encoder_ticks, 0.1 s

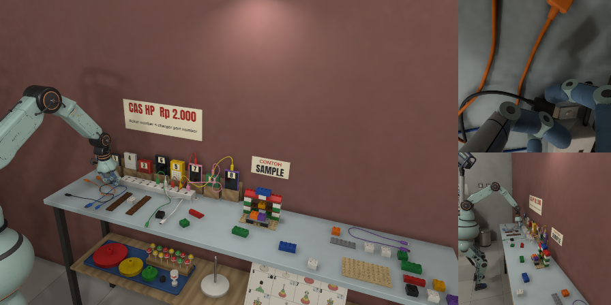R joints 15 43 91 -2 33 30, 536 -166 1, 8 -8 -99, 72 -68 11, 32, tips 0 28 102, 19 11 133, -19 11 133. Torso joints 282. Base. Camera -825 -953 829, 91 13 -39, 15 -99 4
2221,2541,3079,2026,2428,2388,32,0,28,102,19,11,133,-19,11,133,282,0,0,2048

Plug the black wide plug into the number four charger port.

2221,2540,3079,2026,2428,2388,31,0,28,101,19,11,133,-19,11,132,282,0,0,2048
